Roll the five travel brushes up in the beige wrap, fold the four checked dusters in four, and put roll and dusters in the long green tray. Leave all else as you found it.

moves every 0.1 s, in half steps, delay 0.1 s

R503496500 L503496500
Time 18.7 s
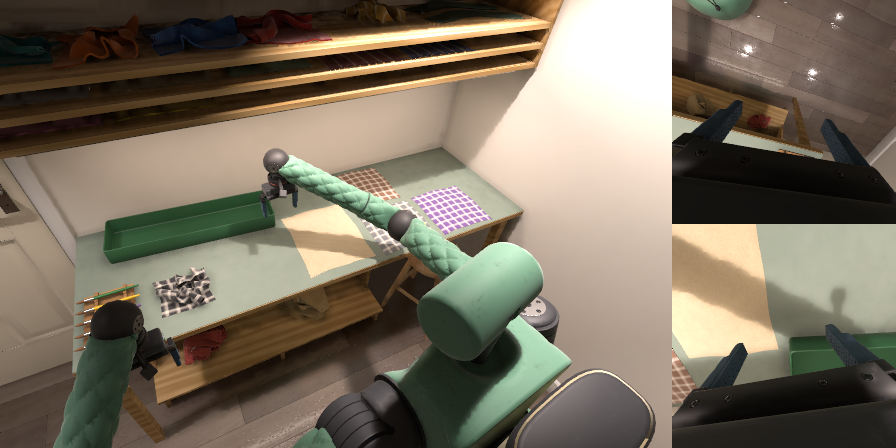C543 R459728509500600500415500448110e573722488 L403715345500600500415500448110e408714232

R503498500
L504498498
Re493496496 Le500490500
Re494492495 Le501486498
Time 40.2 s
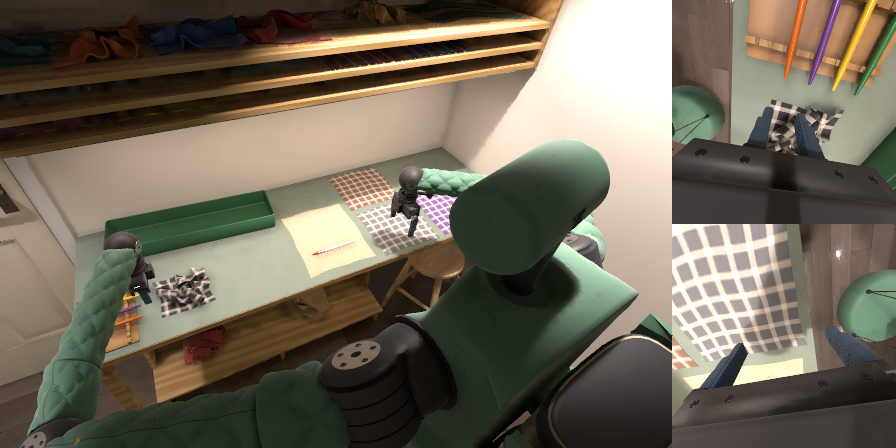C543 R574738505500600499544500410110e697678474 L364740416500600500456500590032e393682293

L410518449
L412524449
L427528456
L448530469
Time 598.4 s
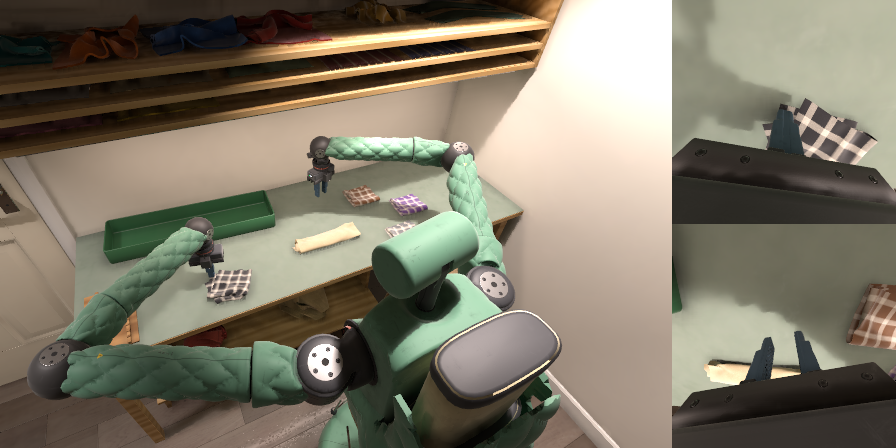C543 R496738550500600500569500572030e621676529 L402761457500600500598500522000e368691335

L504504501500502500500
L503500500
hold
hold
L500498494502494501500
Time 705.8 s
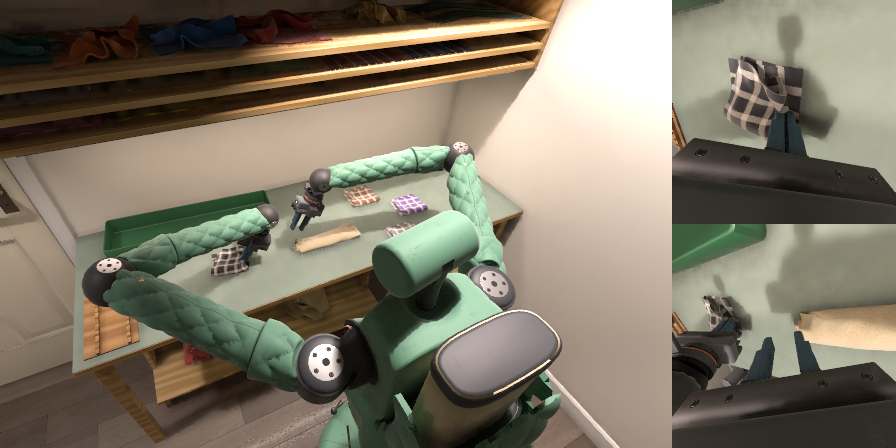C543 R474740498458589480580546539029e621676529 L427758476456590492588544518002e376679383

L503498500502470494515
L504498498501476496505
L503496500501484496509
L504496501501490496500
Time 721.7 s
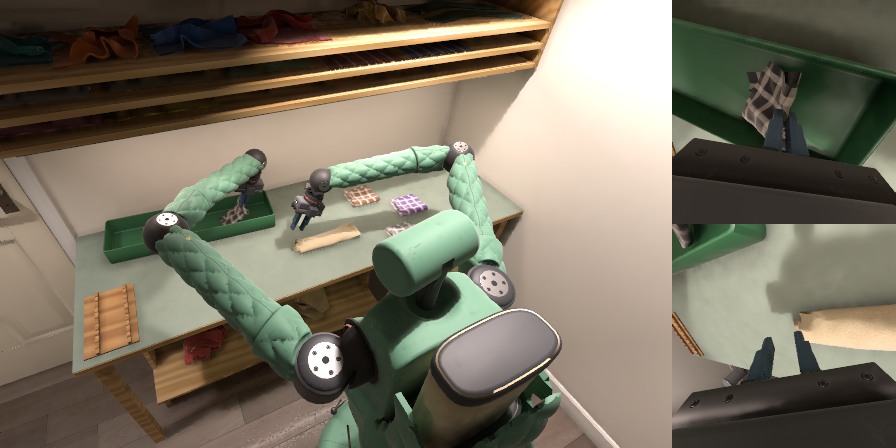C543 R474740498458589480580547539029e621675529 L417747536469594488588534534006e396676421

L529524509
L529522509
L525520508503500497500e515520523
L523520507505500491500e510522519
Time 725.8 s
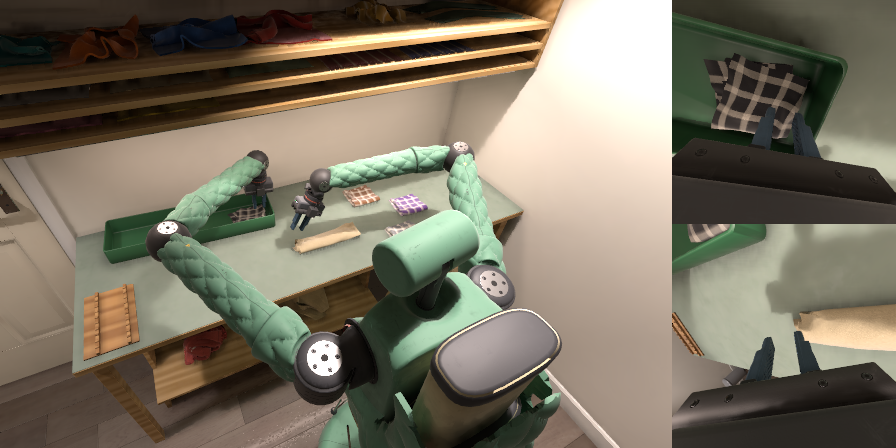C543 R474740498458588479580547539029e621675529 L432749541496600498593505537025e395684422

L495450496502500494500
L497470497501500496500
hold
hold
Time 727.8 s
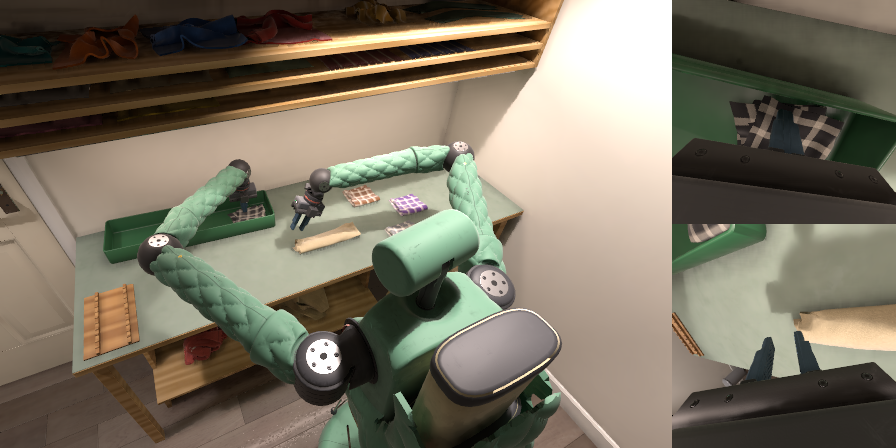C543 R474740498458589480580547539029e621675529 L415760545496600509593500538000e390691416

hold
hold
L501502498
L500502497
L497502495502496501500
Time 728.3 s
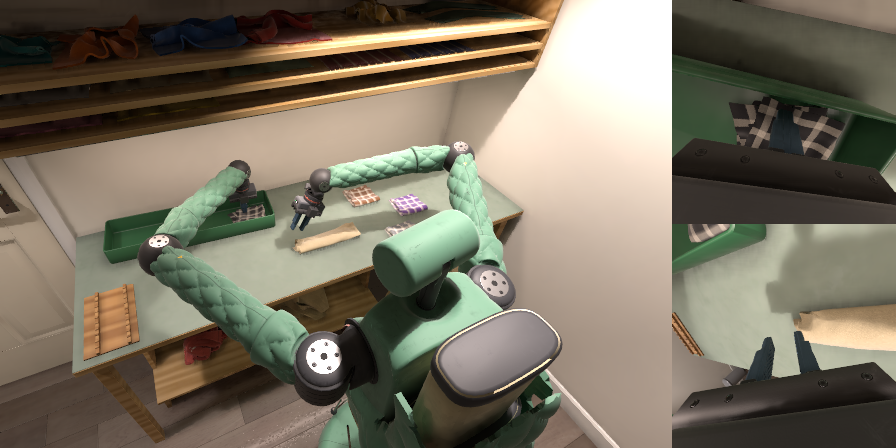C543 R474740498458589480580547539029e621675529 L415760545496599509593500538000e390692416

L491502492500494500500
L488500490500492500500
L488500490500490500500
L488500490500490500500
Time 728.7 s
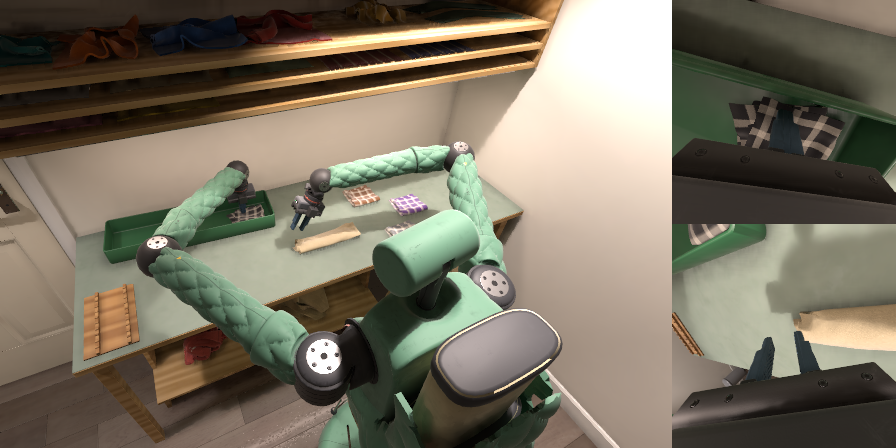C543 R474740498458589480580547539029e621675529 L413760544496599509591500541000e389692415

L486500488500492500500
L486500488500492500500e502504501
L488500487500490500500
L491500489500492500500
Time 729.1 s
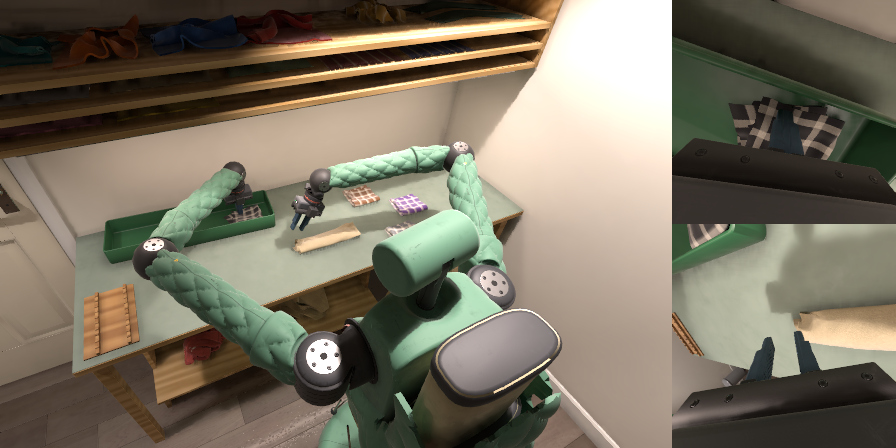C543 R474740498458589480580547539029e621675529 L411760542496599509589499546000e388691413

L495496493500494500500
L500488494
L501478496
L504466495500502500500
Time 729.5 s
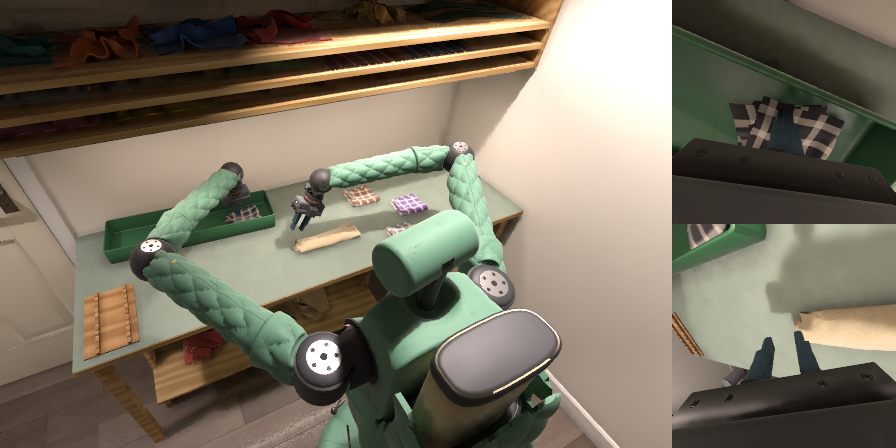C543 R474740498458589480580547539029e621675529 L409760541496599509586499551000e387691411

L507462495498504499514
L515458495496506499509
L525452492494508498508e515484523
L533448492493510496500
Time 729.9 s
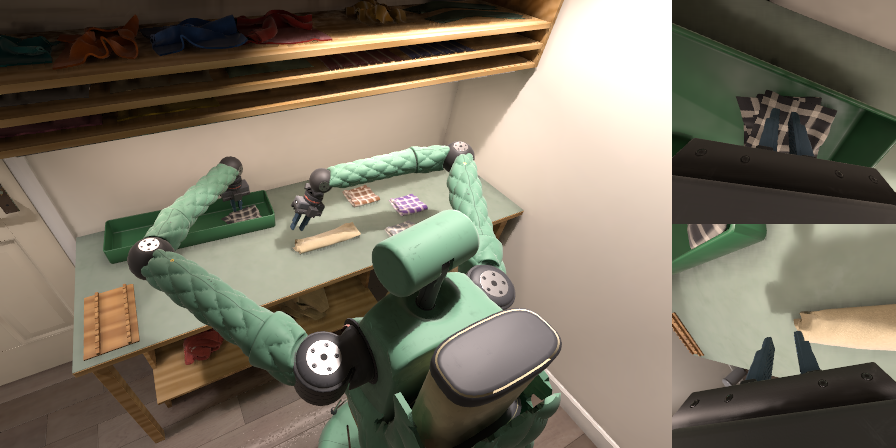C543 R474740498458589480580546539029e621675529 L410753540497600508587499549008e387688411

L538448493493512496512
L535454493491512498500
L531460492491510498500
L517478496
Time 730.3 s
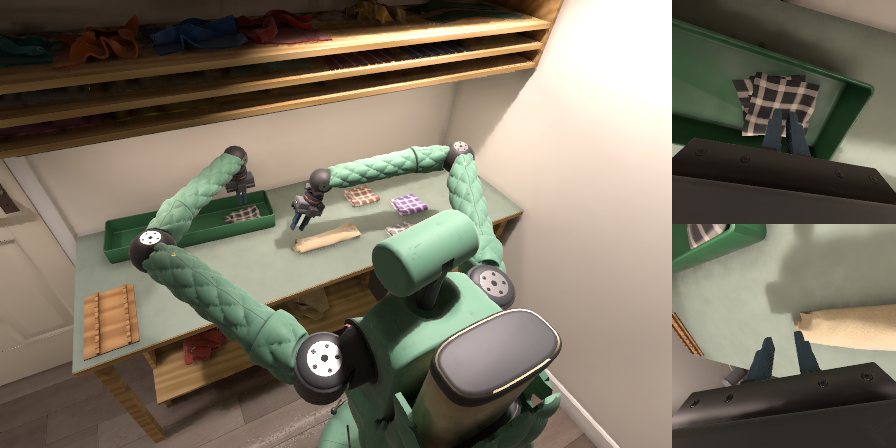C543 R474740498458589480580547539029e621675529 L417742538499600502591500541008e389683413

L507492498498502499500
hold
hold
hold
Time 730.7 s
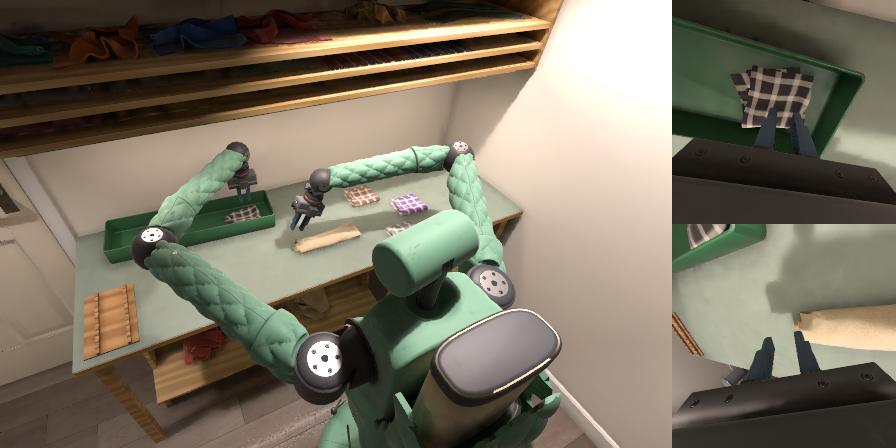C543 R474740498458589480580547539029e621675529 L419740538500600500592500539020e390682414

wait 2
L482506493503496500494
L461516487504490498489e492516493
L445524482504488498500e487520484
L439524482506488500500e486524480
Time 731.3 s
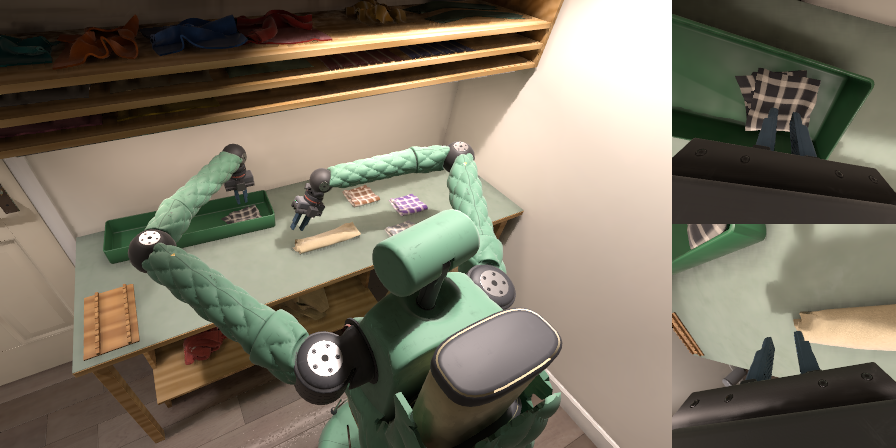C543 R474740498458588480580547539029e621675529 L415742537501600501591499542008e388683411

L443526483506488500500e487528484
L448526484503488500492e492524491
L461526487503490500500
L472524492503492500500
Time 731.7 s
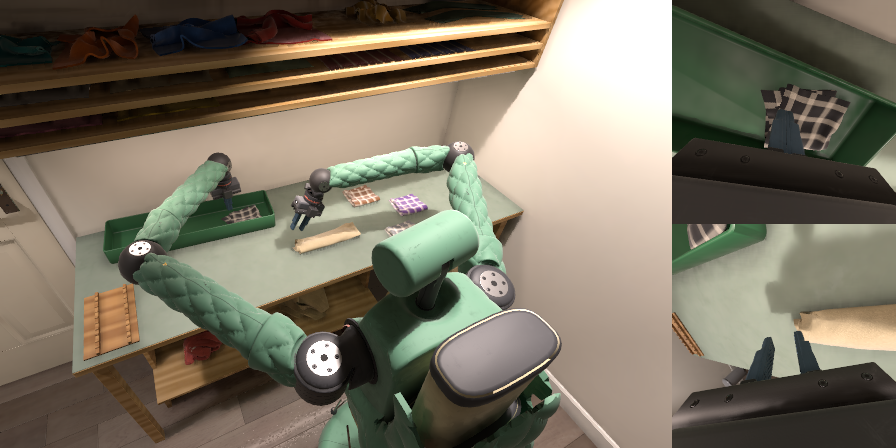C543 R474740498458589480580546539029e621676529 L402748533501600504586497550000e384687405

L481524494502494501500
L488524495500496500500
L493522496500496500500
L497520497
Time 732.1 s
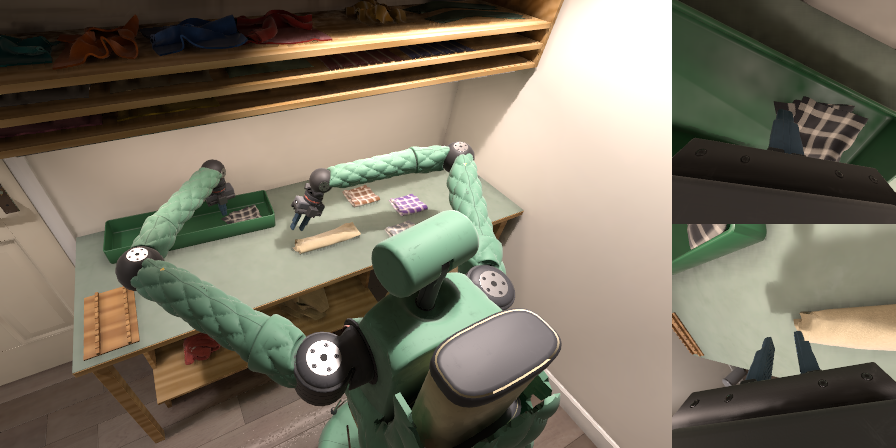C543 R474740498458589480580546539029e621676529 L397755532501600506584496554000e382690403

L501518498
L501518498
L501516498
L501512498e507510514
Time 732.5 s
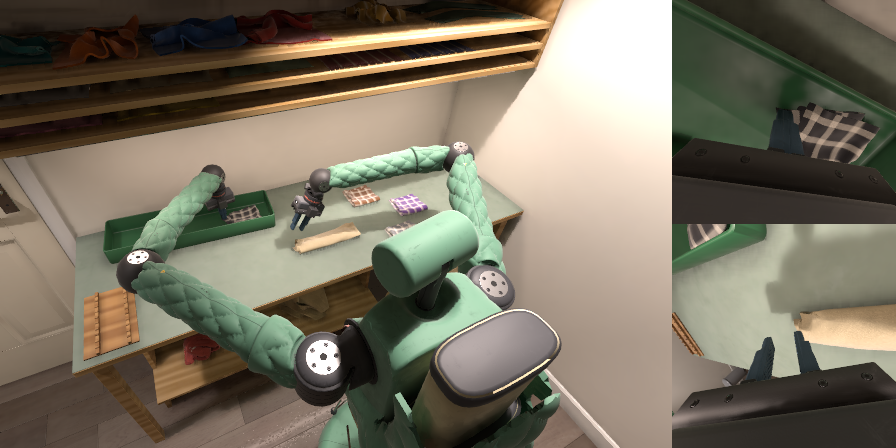C543 R474740498458589480580546539029e621676529 L396760532501600506583496555000e382693402

hold
hold
L503504500
hold
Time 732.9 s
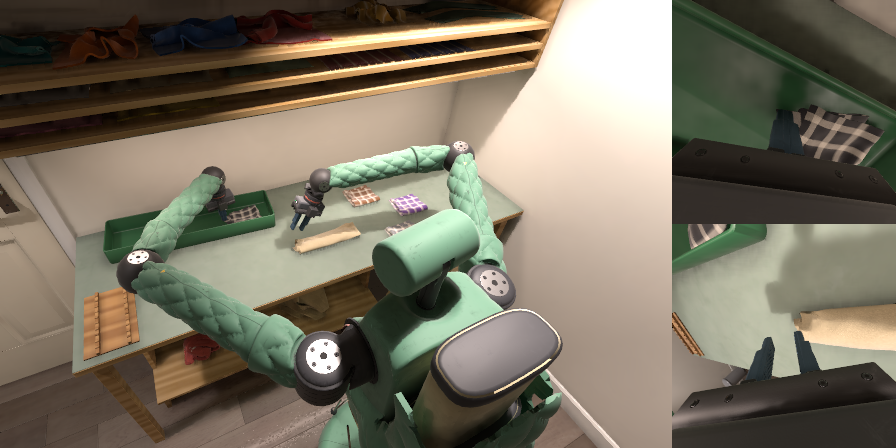C543 R474740498458589480580547539029e621675529 L396761532501600506583496555000e382693402

hold
L506504502500504500500
L512504508500508500500
L516504511502510501500
L518504513500510503500
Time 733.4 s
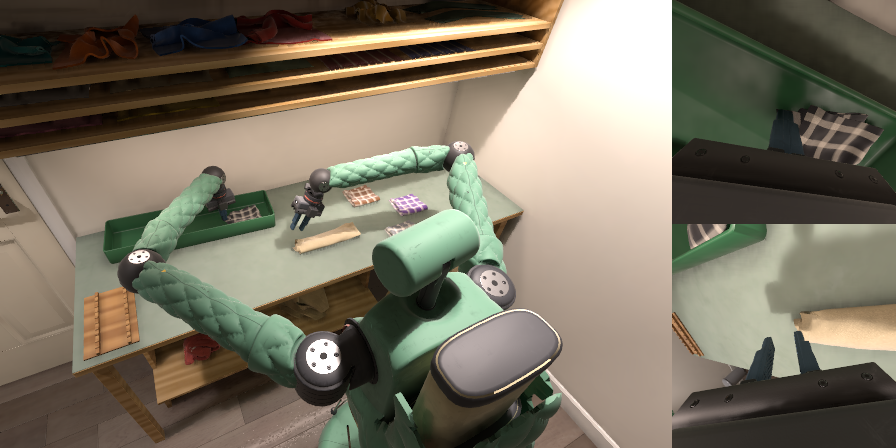C543 R474740498458589480580546539029e621675529 L397761533502600506585495553000e383693403

L519504511499510502500
L521504513500510500500
L518504513500510500500
L518504513500510500500
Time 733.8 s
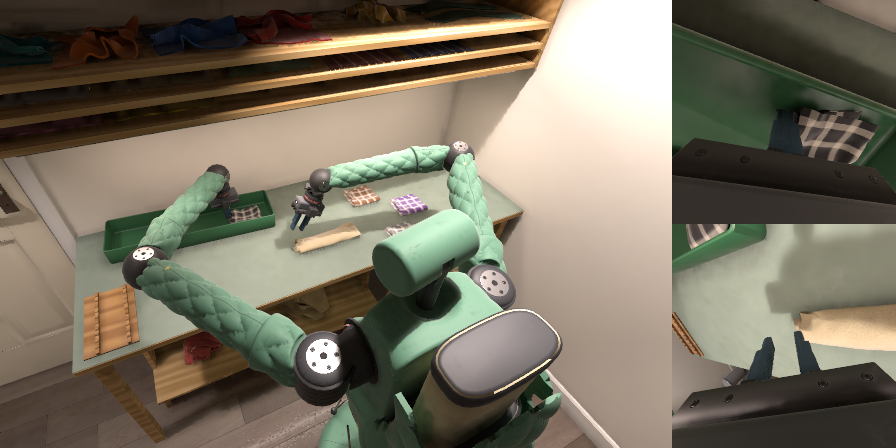C543 R474740498458589480580546539029e621675529 L400761535502600506588496546000e384693406

L516504511502510501500
L515504507500510503500
L510504503
L506504502500502500500
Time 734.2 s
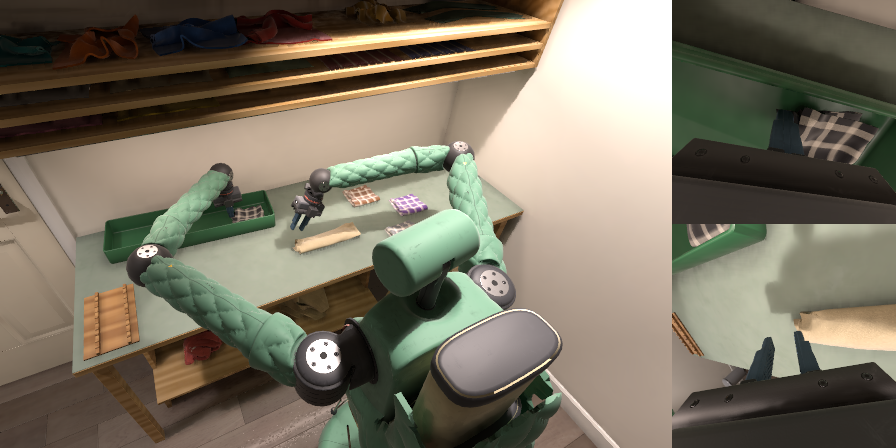C543 R474740498458589480580546539029e621675529 L403761538501600505592497540000e386693409

hold
hold
L509504502500504500500
L515504507500506500500
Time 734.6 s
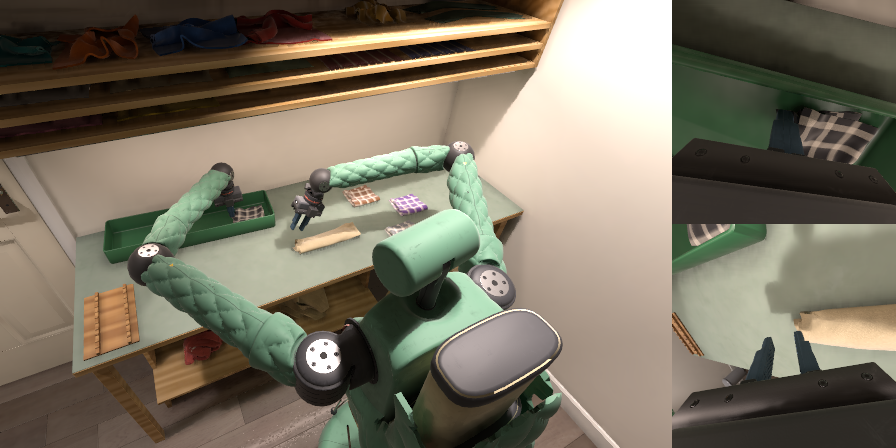C543 R474740498458589480580546539029e621675529 L403761538501600505592497539000e386694409

L519504508500506500500e515508526
L521504510500508500500e516504527
L518502510502508501500
L513502506502508501500
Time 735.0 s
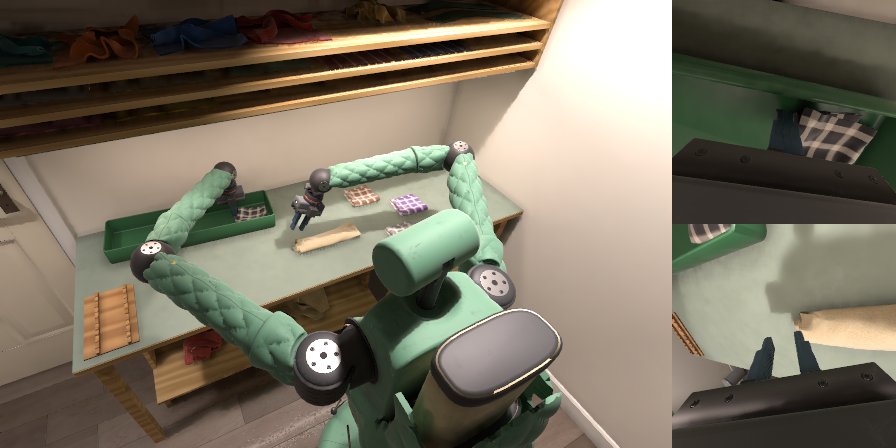C543 R474740498458589480580546539029e621675529 L406761540502600505594496534000e387693412

L509498502
L506490500500502500500
L504478498
L501468498500500500514
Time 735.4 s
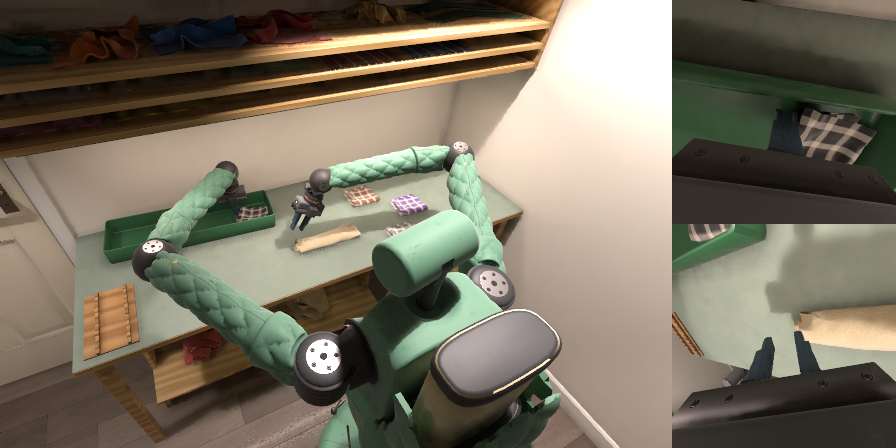C543 R474740498458589480580546539029e621676529 L407760541502600505595497531000e388693412

L503462497499500502507
L510460495499498502511
L521456494497496500500
L531452492496494502506e514482520
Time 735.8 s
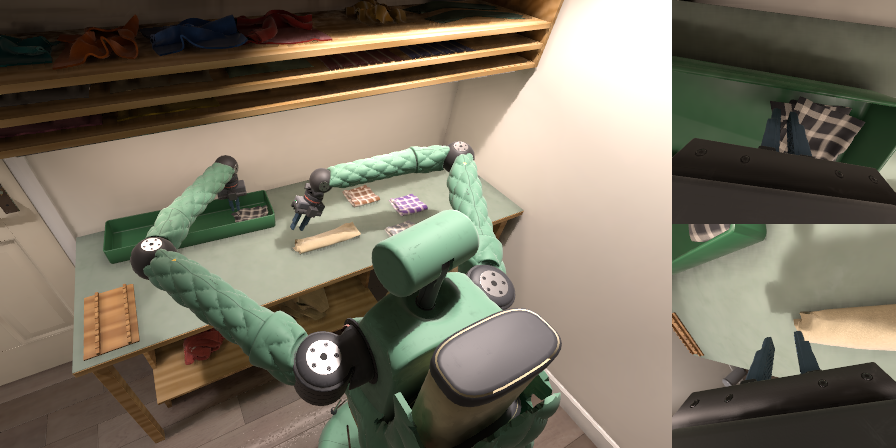C543 R474740498458589480580547539029e621675529 L408753540501600505595497531011e388690412

L541450493496494502500e516478521
L543450490497496500507e515484523
L539456491497496500500e514486520
L531464492496494502500
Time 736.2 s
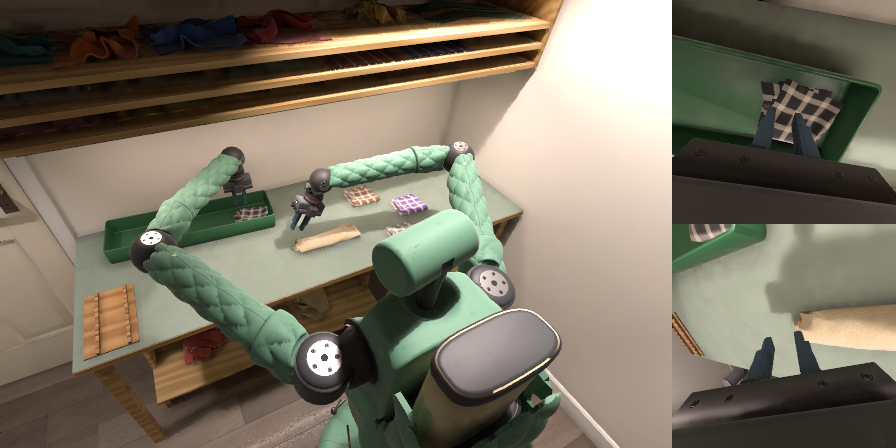C543 R474740498458589480580547539029e621675529 L415744539501600502594499535024e389684413

L520478496
hold
hold
hold
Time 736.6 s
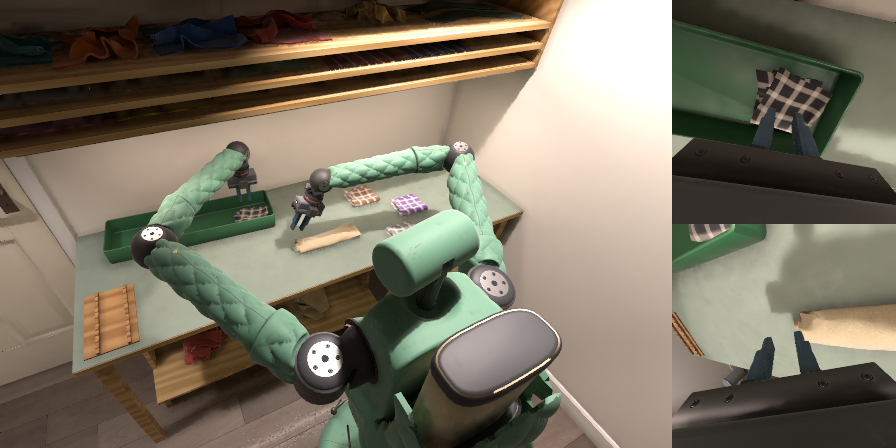C543 R474740498458589480580547539029e621675529 L419739538500600500593500537024e390681414

L503496497
hold
R520494507501504496500
R554488523503512487500
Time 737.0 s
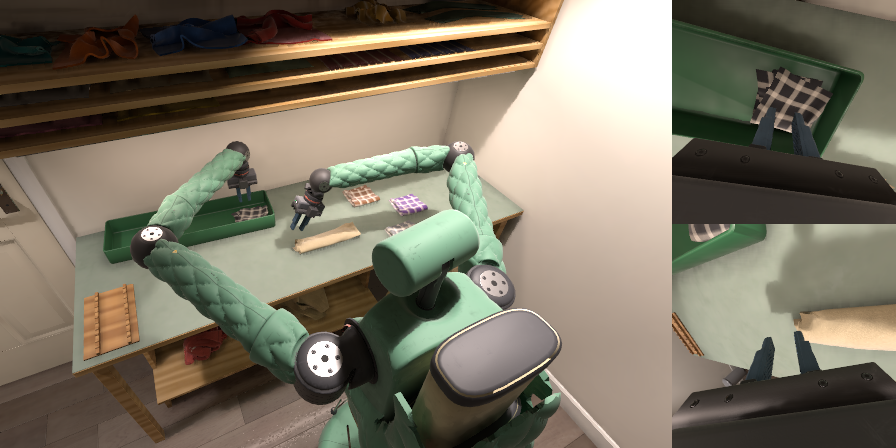C543 R475740498459589480580546538029e621675529 L419739538500600500593500537024e390681414

R582482536503518481500e549472489
R595480542503518479500e559472487
R601478545503518479500e563478485
R606480546503518479500e564482484
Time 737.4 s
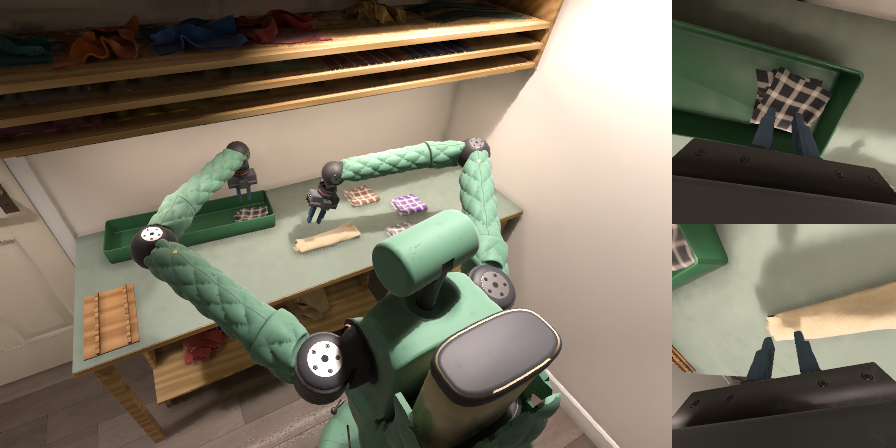C543 R492737506469594486590534528029e632669526 L419739538500600500593500537024e390681414

R607482544503520479500e565486482 L503498500
R607486544504522480500e567492481 L507496501
R604488542504522483503e565498479 L519496506500500500503
R602490540502524486500e569502478 L536494513500498500500
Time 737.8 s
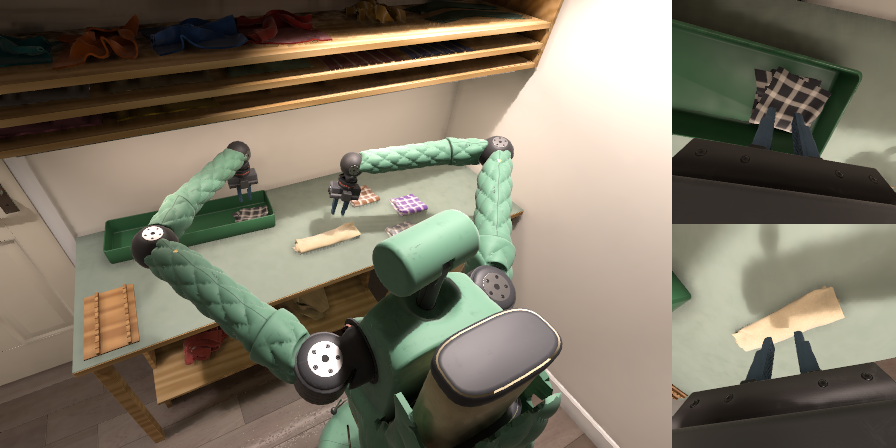C543 R516734516481598492597520514029e649665521 L420739538500600500593500537024e390681414

R602492540500526487504e570506476 L557492520
R604492539502528489500e570508473 L574490524500498500500
R605492537503528487505e572512472 L590490530500498500503
R603492536503526487500e563516472 L595490534
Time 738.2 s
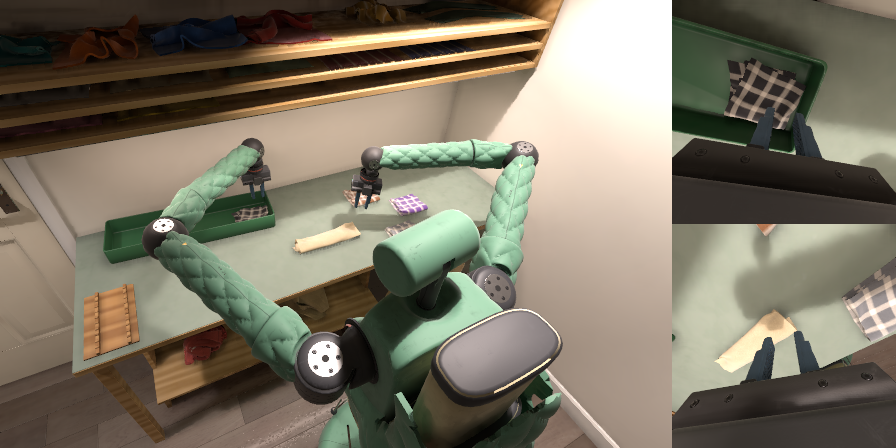C543 R539732525489599496599511494029e668665514 L434738543500600500592500539030e395680421

R603494536503528487507e563514470 L599492535501498498500
R605494534502528489500e563516467 L600494533
R603494533502528489500e560520467 L593496530500498500500
R602496535502526491500e558524466 L587496530
